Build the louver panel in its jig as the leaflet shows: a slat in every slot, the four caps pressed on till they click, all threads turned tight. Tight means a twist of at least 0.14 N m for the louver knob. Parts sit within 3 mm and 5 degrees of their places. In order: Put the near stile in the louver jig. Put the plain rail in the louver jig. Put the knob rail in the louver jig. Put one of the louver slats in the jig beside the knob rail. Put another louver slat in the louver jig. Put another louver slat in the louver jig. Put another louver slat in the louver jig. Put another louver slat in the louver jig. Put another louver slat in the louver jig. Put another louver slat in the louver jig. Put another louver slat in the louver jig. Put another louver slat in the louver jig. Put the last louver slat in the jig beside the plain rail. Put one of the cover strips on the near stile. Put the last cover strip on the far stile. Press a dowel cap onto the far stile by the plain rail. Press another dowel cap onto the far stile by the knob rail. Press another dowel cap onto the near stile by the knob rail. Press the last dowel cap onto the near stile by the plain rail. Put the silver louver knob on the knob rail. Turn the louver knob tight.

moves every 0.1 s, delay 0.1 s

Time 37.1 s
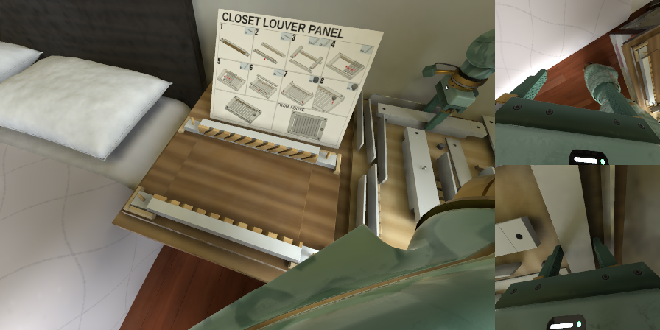C556 R639615372499600501533499595058e614534309 L373536250499600500588501547110e436508276 E472556

hold
R500500499
R500500500500500500460
R500500500500500500460
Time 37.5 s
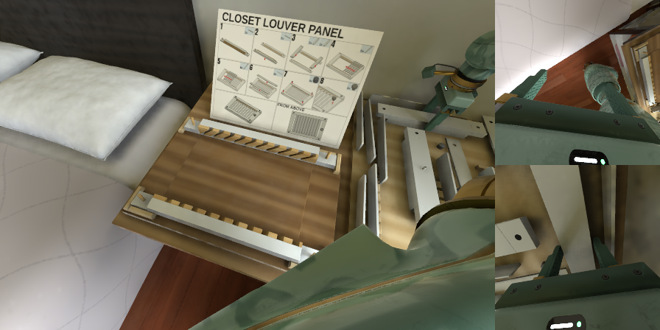C556 R639615372499600501533499595058e614534309 L373536250499600500588501547110e436508276 E472556

R500499500500500500460
hold
hold
hold
R500500499500500500490
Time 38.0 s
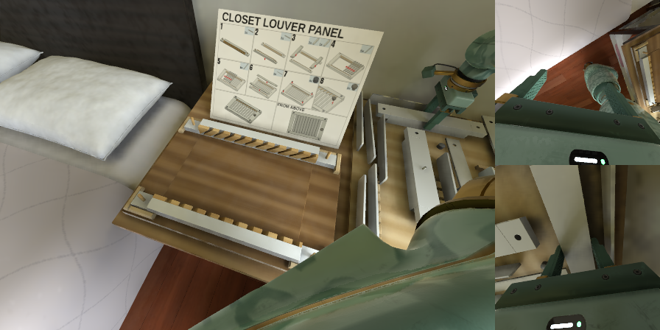C556 R639615372499600501533499595048e614534310 L373536250499600500588501547110e436508276 E472556

R500500499500500500490
R500500499500500500490
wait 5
Re498496503
hold
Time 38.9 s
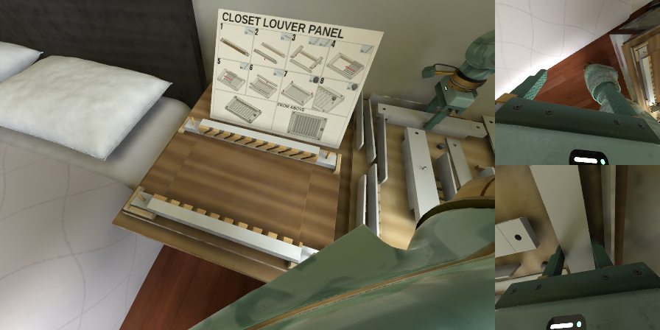C556 R639615372499600501533499595048e614534310 L373536250499600500588501547110e436508276 E472556

Re496493504
Re494492507
hold
hold
